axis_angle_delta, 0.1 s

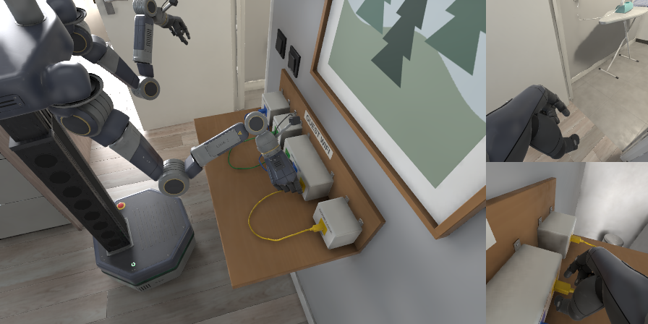R 574 -464 49, 44 -15 -88, -23 -97 5, 20, tips 15 23 124, 16 72 125, 6 43 73, -10 40 64, -22 40 57. L 497 378 152, 40 -24 -88, -50 -87 0, 20, tips 14 -22 124, 15 -71 125, 7 -43 74, -10 -40 66, -22 -39 59. Base. Camera 208 -852 766, 27 58 -77, 91 -42 0

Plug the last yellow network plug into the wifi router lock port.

right position: -0.4 0.0 1.3; gripper: 2.0; thumb: 0.1 0.0 0.0; index: 0.0 0.0 0.0; middle: 0.0 0.0 0.0; ring: 0.0 0.0 0.1; little: 0.0 0.0 0.1
left position: 0.0 0.0 0.0; gripper: 2.0; thumb: 0.0 0.0 0.0; index: 0.0 0.0 0.0; middle: 0.0 0.0 0.0; ring: 0.0 0.0 0.0; little: 0.0 0.0 0.0
base: 0.0 0.0 0.0
